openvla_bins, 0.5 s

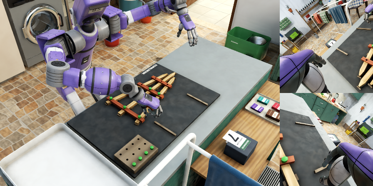R 54 101 1297, 2 75 66, 100 3 -6, 22, tips 15 28 124, 24 66 125, 6 65 125, -10 40 66. L 254 -301 1540, 0 76 65, -54 -55 64, 96, tips 15 12 123, 21 -106 124, 4 -106 125, -13 -107 122. Base. Camera 1007, 0 -76 -65

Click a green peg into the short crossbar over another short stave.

128 179 68 129 149 151 60 128 128 128 128 128 128 128 128 128 128 128 128 128 128 128 128 128 128 255 128 128 128 128 128 128 128 128 128 128 128 128 128 128 128
